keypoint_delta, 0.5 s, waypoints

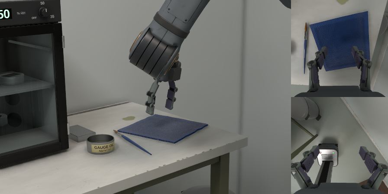R 663 324 1543, 0 100 0, 100 0 -10, 106. L 37 382 1396, -14 98 15, 72 0 69, 70. Camera 1213, 0 24 97, 100 2 0

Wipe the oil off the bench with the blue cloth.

R500500500501501500501501500 L512554506500500500500500500
